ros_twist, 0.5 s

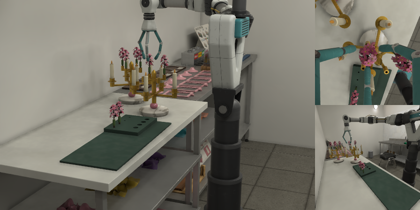R 580 -550 291, 0 0 -100, -95 30 0, 56, tips 0 -34 199, 30 17 199, -30 17 199. Base. Camera -466 1800 728, 38 -89 -26, -92 -39 0

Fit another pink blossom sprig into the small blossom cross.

twist: {linear: {x: 0.000, y: -0.001, z: 0.037}, angular: {x: 0.00, y: 0.00, z: 0.00}}
gripper: {position: 0.065}
thumb: {thumb_x: 0.000, thumb_y: -0.010, thumb_z: 0.000}
index: {index_x: 0.008, index_y: 0.006, index_z: 0.000}
middle: {middle_x: -0.008, middle_y: 0.004, middle_z: 0.000}
cmd_vel: {linear: {x: 0.000, y: 0.000}, angular: {z: 0.000}}
